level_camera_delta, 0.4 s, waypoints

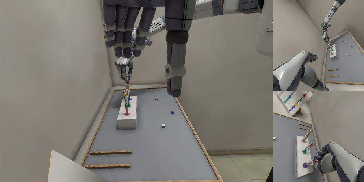R -62 218 689, 1 100 1, -63 1 -77, 3, tips 15 37 124, 24 55 125, 6 55 125, -9 41 57, -21 41 52. L 16 44 198, -11 97 23, 39 26 -88, 96, tips 15 12 123, 21 -106 124, 4 -106 125, -13 -107 122, -28 -104 102. Base. Camera 408, -3 39 92, 100 7 0

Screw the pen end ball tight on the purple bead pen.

R500500498500553501497t502514496i498492497m499493496r499501499l500500500 L499501500 B500500500
